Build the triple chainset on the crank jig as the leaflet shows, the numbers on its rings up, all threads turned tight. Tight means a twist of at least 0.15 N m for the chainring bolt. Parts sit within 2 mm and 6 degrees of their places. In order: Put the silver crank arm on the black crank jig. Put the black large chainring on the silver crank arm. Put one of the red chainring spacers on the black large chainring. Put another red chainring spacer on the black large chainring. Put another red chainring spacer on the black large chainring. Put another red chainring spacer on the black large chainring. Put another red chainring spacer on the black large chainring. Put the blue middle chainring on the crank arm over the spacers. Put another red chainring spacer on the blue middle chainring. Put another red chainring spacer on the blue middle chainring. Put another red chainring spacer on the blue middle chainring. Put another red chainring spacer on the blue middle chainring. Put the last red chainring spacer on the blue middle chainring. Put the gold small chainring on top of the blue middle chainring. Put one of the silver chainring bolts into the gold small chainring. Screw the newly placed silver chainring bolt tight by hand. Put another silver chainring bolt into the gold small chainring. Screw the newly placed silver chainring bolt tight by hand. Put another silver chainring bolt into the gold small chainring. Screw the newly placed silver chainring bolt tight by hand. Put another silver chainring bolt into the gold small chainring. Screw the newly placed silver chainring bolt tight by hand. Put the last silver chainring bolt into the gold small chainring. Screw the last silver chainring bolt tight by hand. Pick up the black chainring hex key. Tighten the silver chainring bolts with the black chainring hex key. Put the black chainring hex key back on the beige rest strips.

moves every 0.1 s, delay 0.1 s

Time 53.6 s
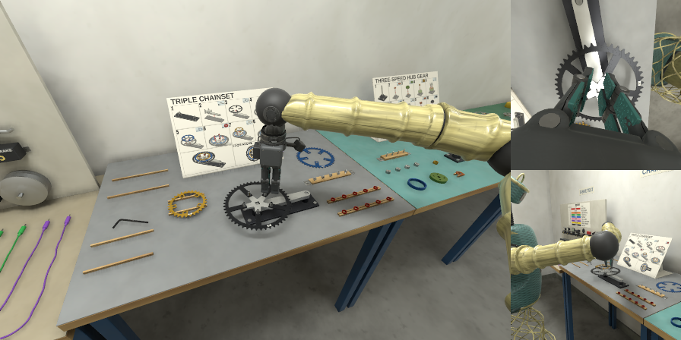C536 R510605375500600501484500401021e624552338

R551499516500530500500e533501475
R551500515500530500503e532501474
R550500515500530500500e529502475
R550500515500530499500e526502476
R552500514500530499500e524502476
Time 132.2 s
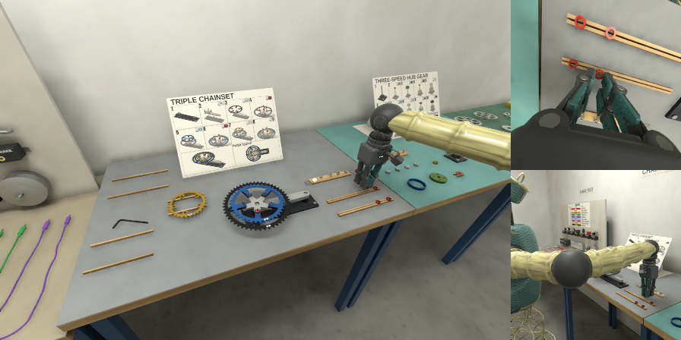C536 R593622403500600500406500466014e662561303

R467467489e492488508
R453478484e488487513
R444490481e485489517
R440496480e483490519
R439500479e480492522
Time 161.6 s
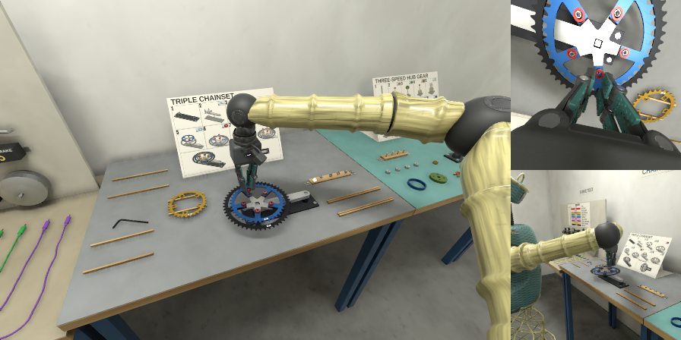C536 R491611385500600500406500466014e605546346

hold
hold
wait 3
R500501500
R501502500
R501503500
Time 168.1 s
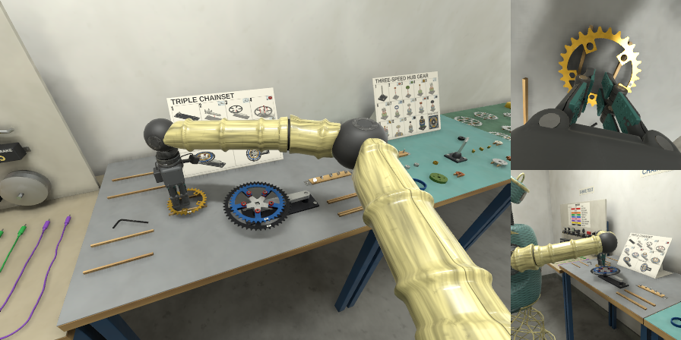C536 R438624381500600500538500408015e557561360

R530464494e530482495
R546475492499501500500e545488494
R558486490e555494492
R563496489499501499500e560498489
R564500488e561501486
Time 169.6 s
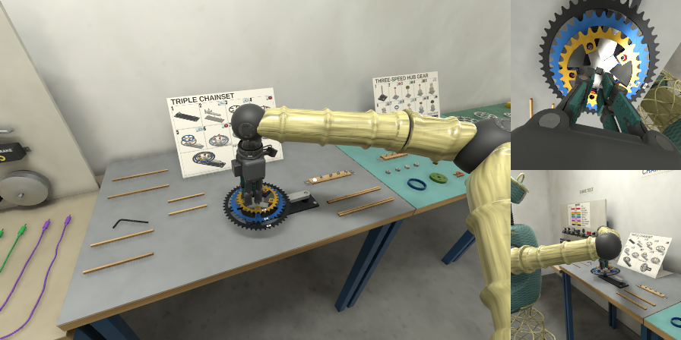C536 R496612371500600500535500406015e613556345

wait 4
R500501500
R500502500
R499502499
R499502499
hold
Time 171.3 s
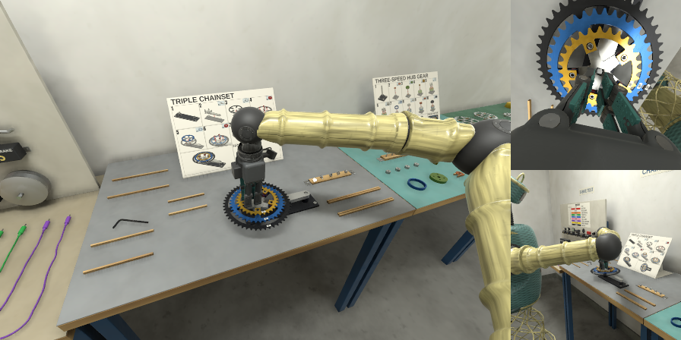C536 R495614371500600501535500406015e613556345

R500501500500500500505
hold
hold
hold
hold
R500490500e498497500
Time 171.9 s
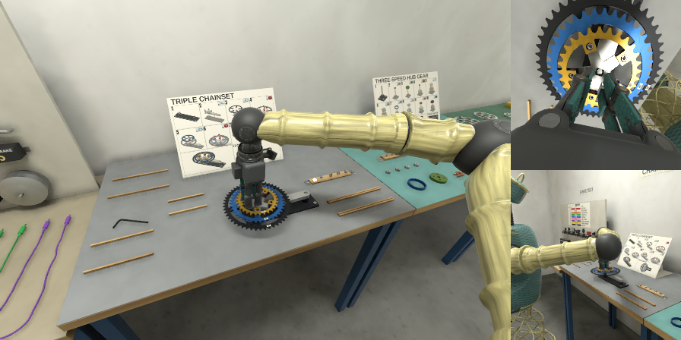C536 R495614371500600500535500406021e614556345

R501481501e501492498
R509480507500497500500e507493495
R521486515500493500500e514499492
R537495526500489500500e525505487
R549503535500486500500e530510484
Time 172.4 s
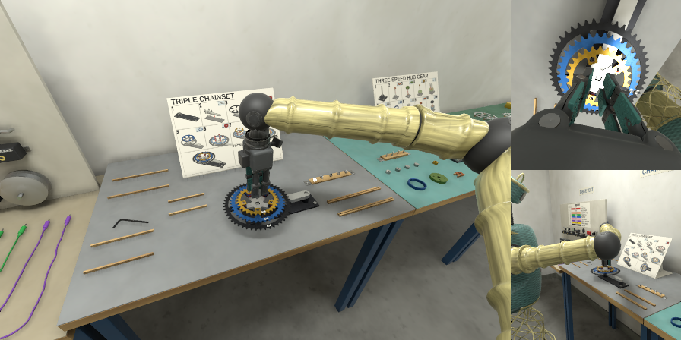C536 R502607376500600501542501409020e617554343

R555506540500485499500e533513482
R557507541500484499500e530511482
R557507541500483499500e527512483
R557507541500483499500e524511484
R552511537501486500500e519511487
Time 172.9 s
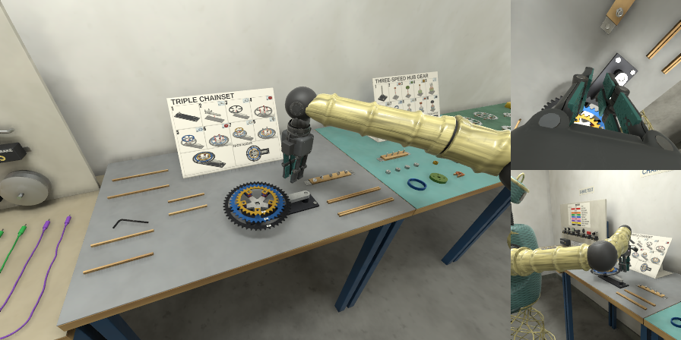C536 R532610398500600500567500426020e633561334

R545515533501489500500e514509490
R532521524501494499500e508512495
R521524516501498499500
R511522509
R505516504
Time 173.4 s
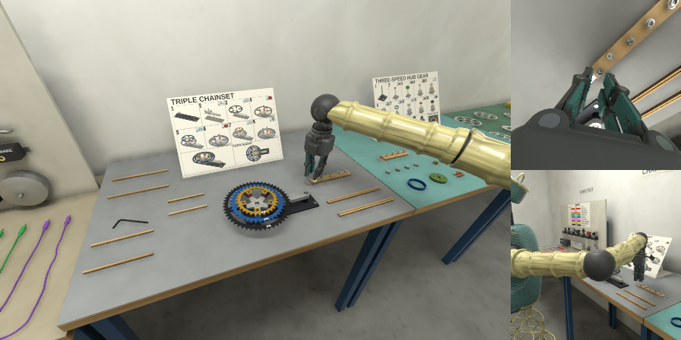C536 R551620411500600500576500435020e640567329

R501508501
hold
hold
hold
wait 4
R499500501500506500503
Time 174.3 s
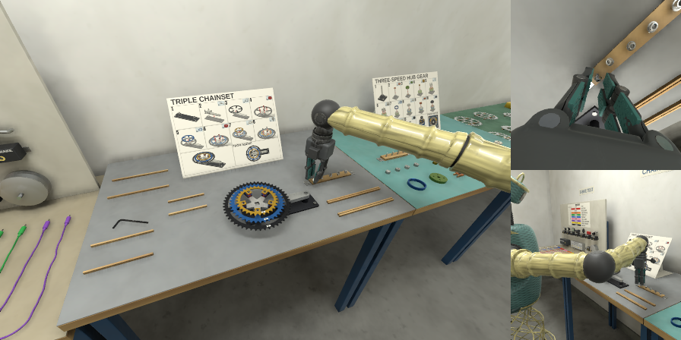C536 R552624412500600501576501435020e640568329

R499500501500513500500e498502502
R498500501500519500500
R498500501500522500500
R498500501500523500500e498501502
R498499502500523500503
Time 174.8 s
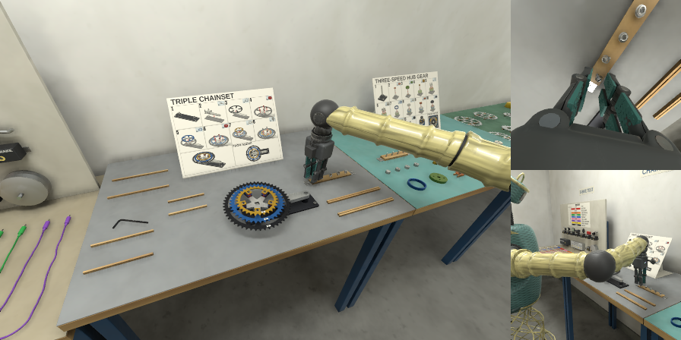C536 R551624413500600501553500415023e639568330

R499500502500522500500
R499500502500523500500
R499500502501523500500e499502501
R499500502501523500500
R500500502500522501500
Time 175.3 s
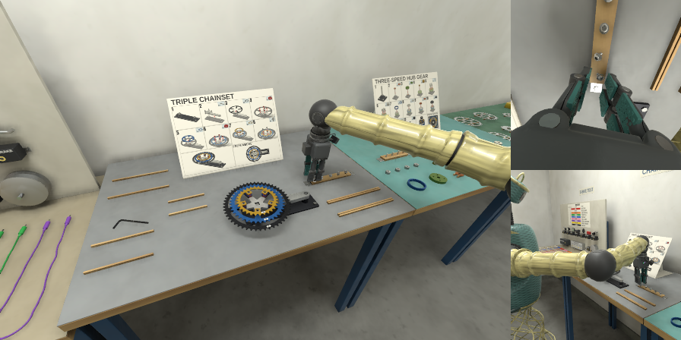C536 R551624414501600501513501401027e638568331

R500499502500522501503
R499500501500520500500e499501501
R499501501500517500500
R500504501500510500500
R500506500
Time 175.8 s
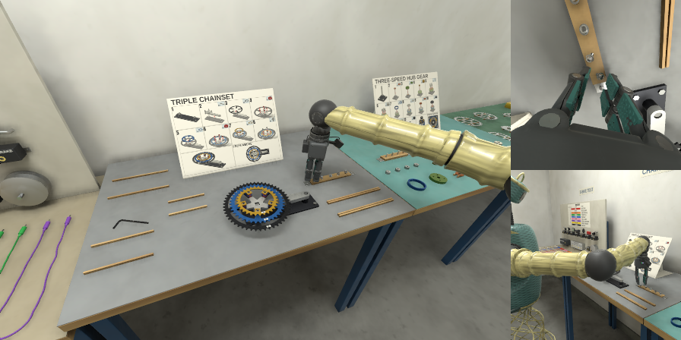C536 R551625415500600500476500403030e638568331

R499507500
R500507500
R500504500
R500501499500500500494
hold
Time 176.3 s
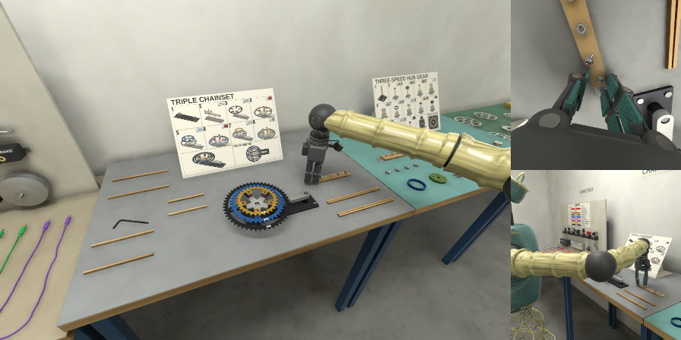C536 R551628415500600501475501403030e638569331

hold
hold
R499500500500500500494
hold
R500500500500500500495
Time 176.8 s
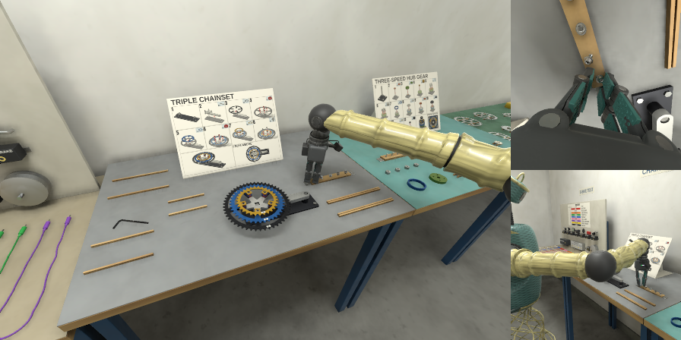C536 R551628415500600501475500403018e638569331

hold
hold
hold
R499500500500500500504
hold
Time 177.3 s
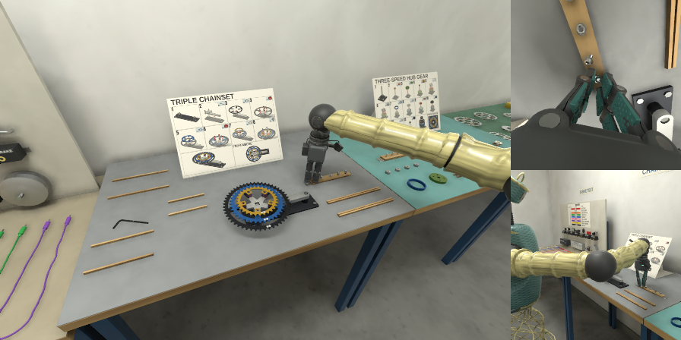C536 R551628415500600500475500403013e638569331

hold
hold
hold
hold
hold
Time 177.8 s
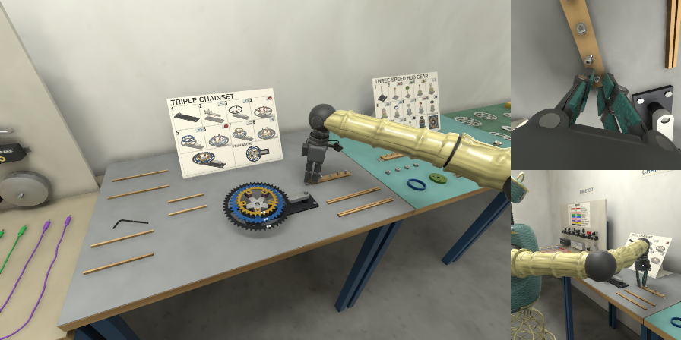C536 R551628415500600500475500403018e638569331

hold
R500496500
R500492500
R500491500e500500500
R499492500
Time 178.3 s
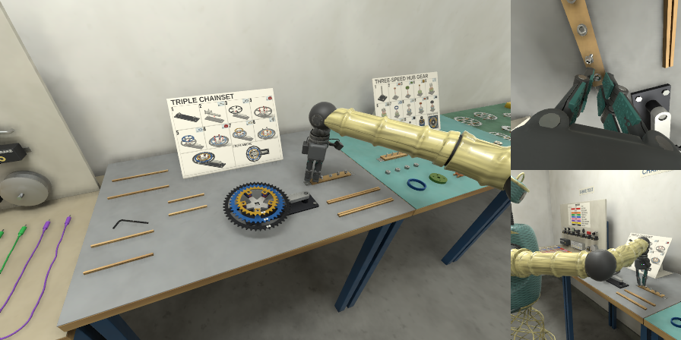C536 R551626415500600500475500403018e638568331

R499496500
hold
hold
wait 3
R500502500500500500497
R501504500
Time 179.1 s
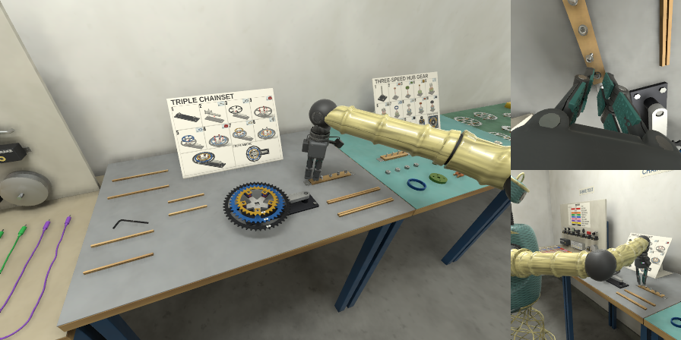C536 R551624415500600500475500403018e638568331

R501505501
R500504500
hold
hold
R500500500500500499495
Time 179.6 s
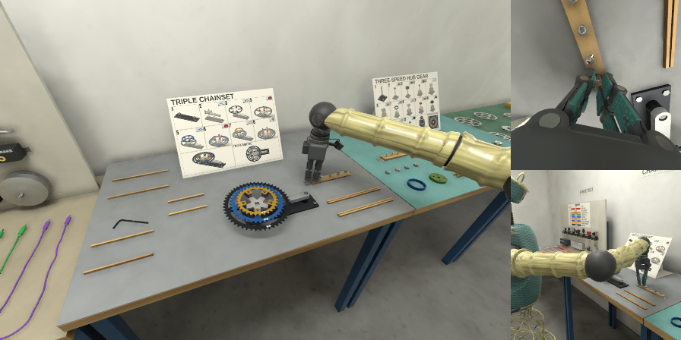C536 R551626415500600500475500403015e638569331

hold
R499500500
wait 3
R500501500
R500502500500500501500
hold
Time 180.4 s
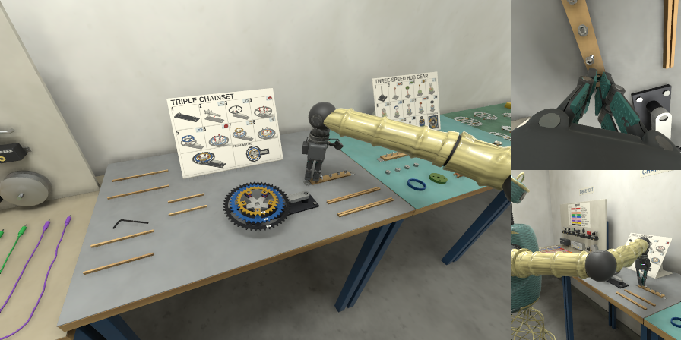C536 R551627415501600500475501403009e638568331

hold
R499502500500500500495
R499502500500500500495
hold
R500502500
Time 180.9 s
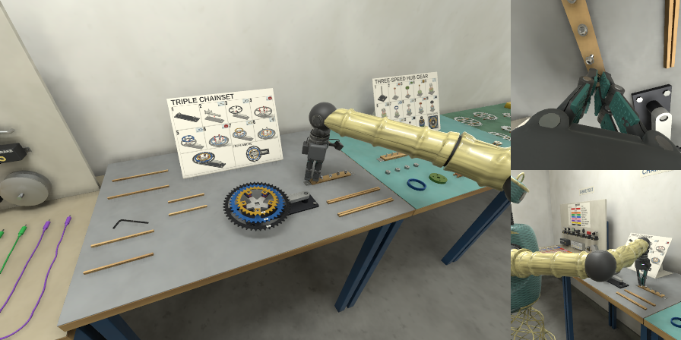C536 R551627415500600500475500403008e638569331

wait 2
R500496500
R499489499500499500500
R497481496500494500500e499494500
R494477492500489499500e499494500
R490473488500483499500
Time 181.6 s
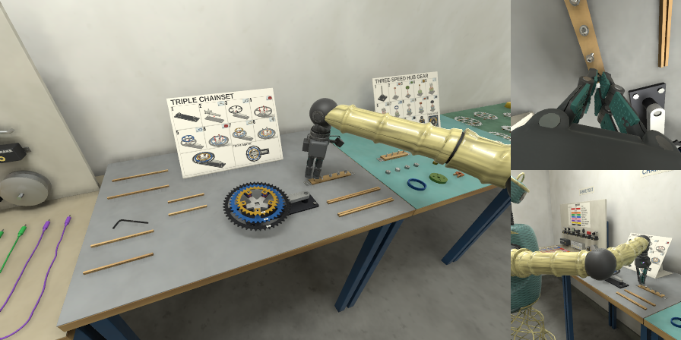C536 R551622415500600500479500402008e638566331

R487468485499477500500
R483472481499471500500e498490500
R481481478499466500500e498497501
R479491476499461500500e498498501
R479496475499459500500e499500501
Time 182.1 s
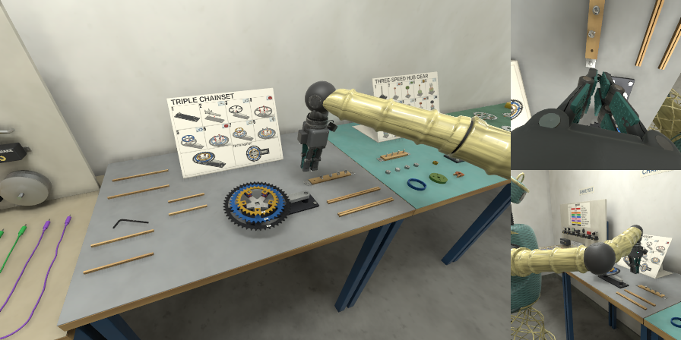C536 R543608406500600500526500403008e637561331

R478498474500459500500e498502502
R478498475500459500500e497503503
R478499475499458500500e497502503
R478499474499459500500e495500504
R477499474499459500500e494501505
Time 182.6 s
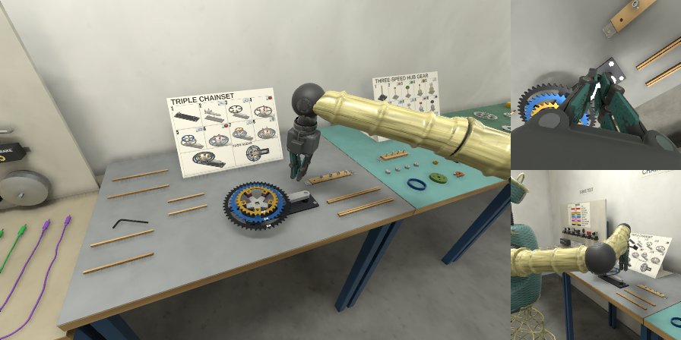C536 R532607392500600501587500450008e636562332

R478499474499458500500e493504506
R478499474499458500500e493503506
R479499475499460500500e491502507
R480498476500463500500e491503507
R481500477500468500500e491505507
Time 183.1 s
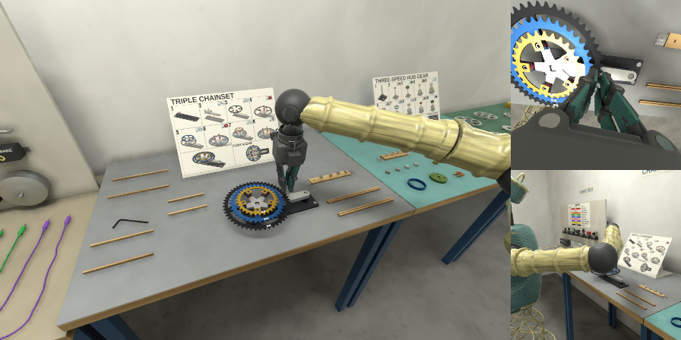C536 R520606377500600500597500525008e632563335

R483504479499480500500
R484508482499492500500
R489509488
R496508495
hold
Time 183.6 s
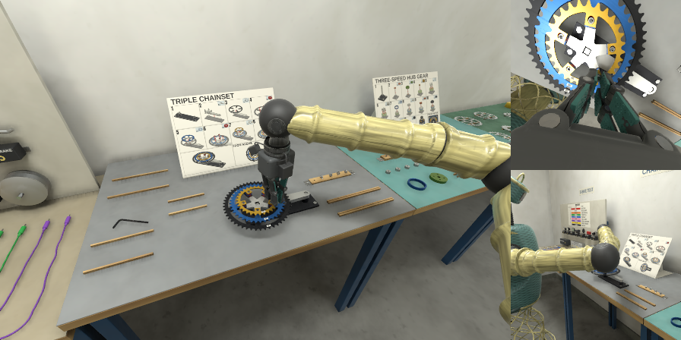C536 R512608367500600500583499555008e628564338

R500501500
R499500500
hold
hold
hold
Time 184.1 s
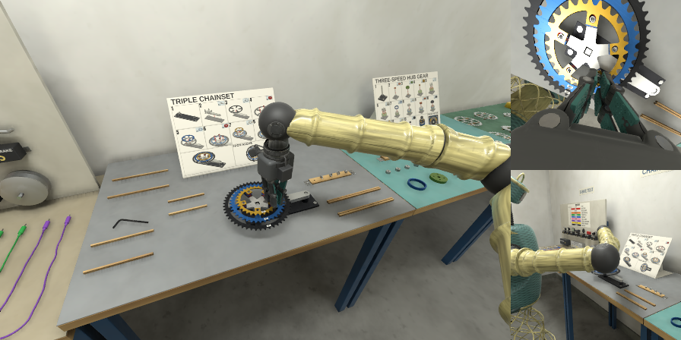C536 R511610367500600500584500555008e628564338

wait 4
R500501499
hold
R501502500
R500502500
R500502500
R500503500
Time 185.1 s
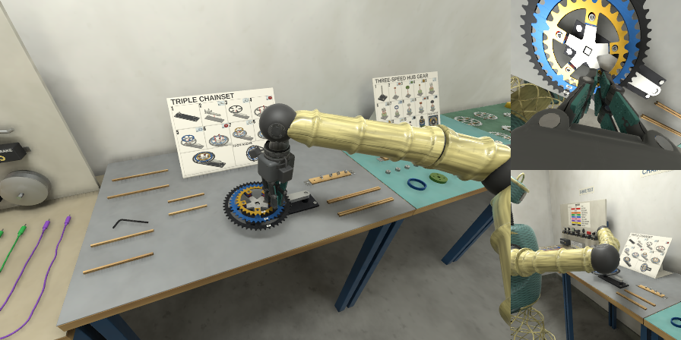C536 R512611367500600500584500555008e628565338

R500504500
R500503500
hold
hold
R499502499500512500500e499503501
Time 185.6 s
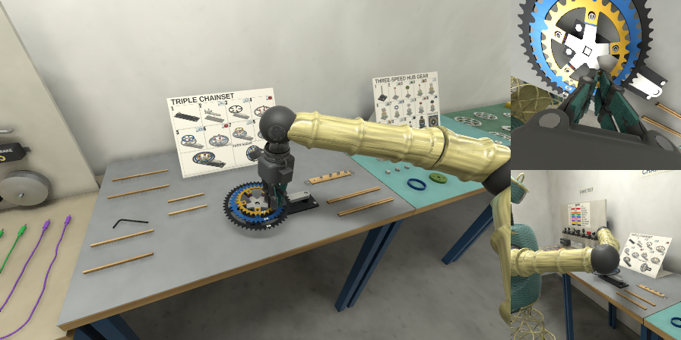C536 R512612367500600500584500555008e628565338

R498502499500525500500
R496502499500537500500e498496501
R495502499500546500500e495494502
R495502500500550500500e496495502
R495502501500552500500e496494502
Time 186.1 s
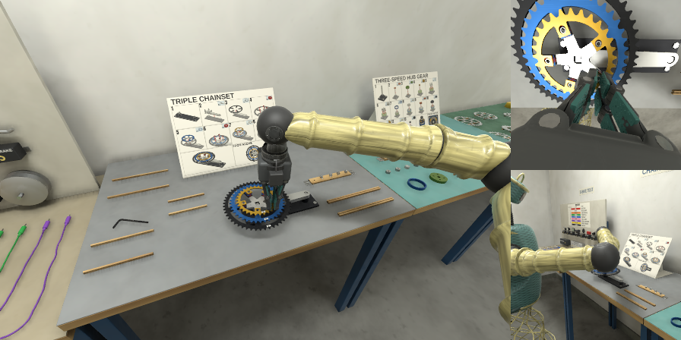C536 R510612366500600500600500498008e627563338

R495502502500552500500e495493502
R496502503500552500500e497492501
R497502504500552500500e496492501
R497501504501553500500e498491500
R498501505501553500500e498492500
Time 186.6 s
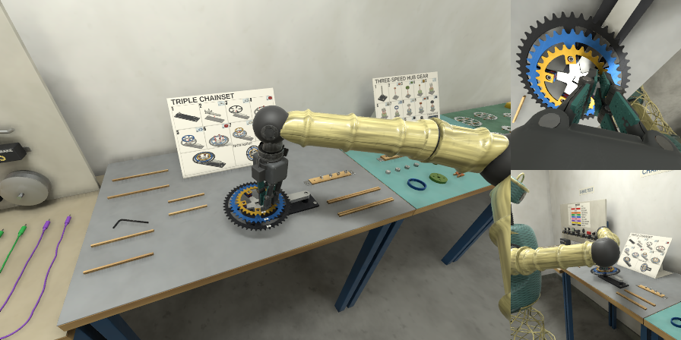C536 R508612368500600500555500417008e625559339

R499501505500554500500e498493500
R500501505500554500500e499492499
R501501505501553500500e500491498
R502501505501553500500e502490497
R503501504500553500500e501490497
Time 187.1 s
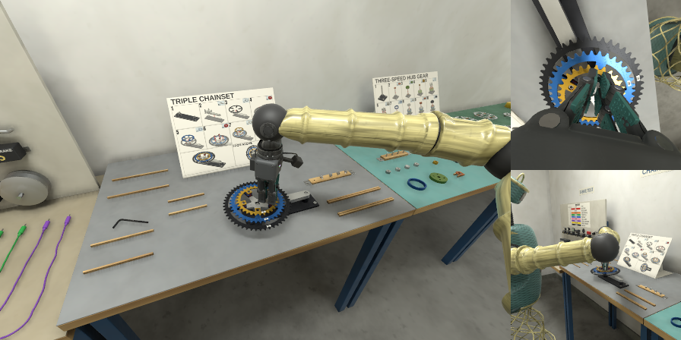C536 R508612370500600500459500409008e624555339

R504501503500553500500e501491497
R504501503501553500500e503491496
R505501502501552500500e501490496
R505501501500553500500e501490496
R505501500500553500500e503490495
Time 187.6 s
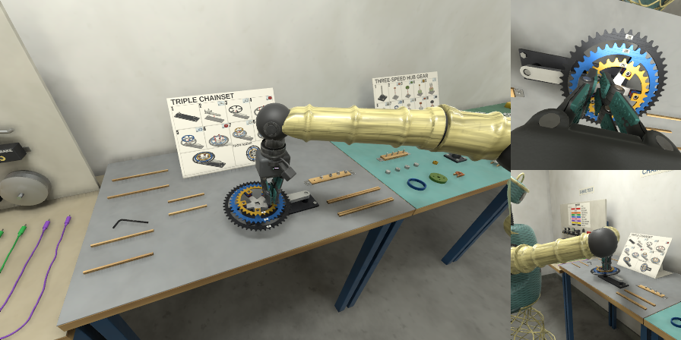C536 R510612372500600500401500486008e625549337

R505501499500552500500e502489495
R504501498500551499500e503489495
R504501497500551499500e501489496
R503501496500550500500e501489495
R502501496500546500500e501489495
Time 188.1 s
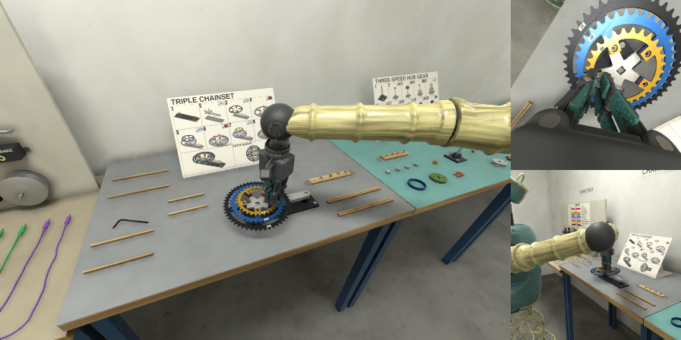C536 R512612371500600500433500574008e627544334

R501501497500537500500e499491497
R500501498500525499500
R500501499500512499500
hold
hold
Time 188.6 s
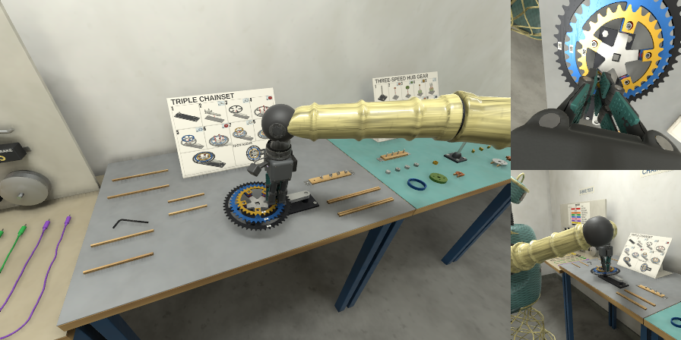C536 R513612370500600500476500597008e627539332

R499500501500487500510e501506502
R499500502500474500506
R498500503500462500500e499510504
R497498504500454500500e499512505
R496498503500449499500e498512506
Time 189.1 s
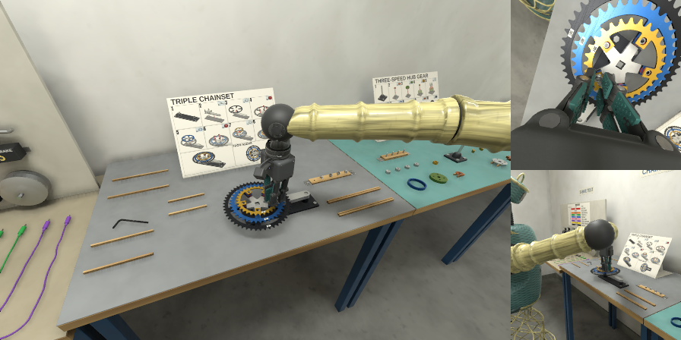C536 R512612371500600500437500578014e627542333

R496499502500448499500e496511506
R494500502500447500500e497511505
R494500501499447500500e498511505
R495500500500447499500e498510505
R495500499500447499500e497509505
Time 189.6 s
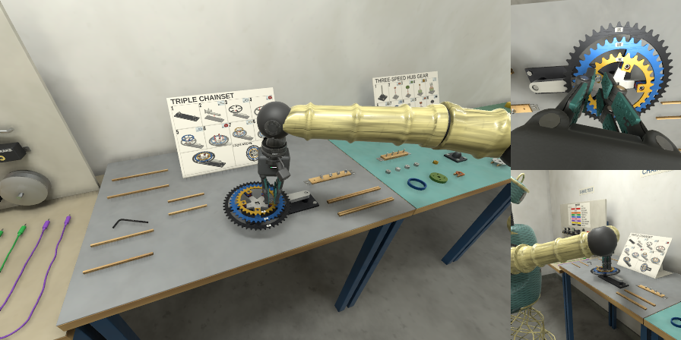C536 R510611372500600500400500501014e625548336

R495500498500448500500e498510504
R496500497499447500500e500510503
R497500496499448500500e499510503
R497500496500448500500e498509503
R498500495500447500500e500509502
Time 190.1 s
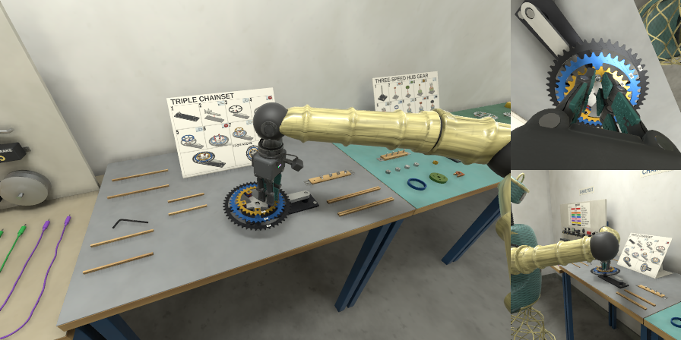C536 R508611370500600500453500412014e624553338

R499500495500447499500e501509502
R500500495500448499500e502508501
R500500495500448500500e503509500
R502500495499448500500e503511500
R503500496499448500500e502509500
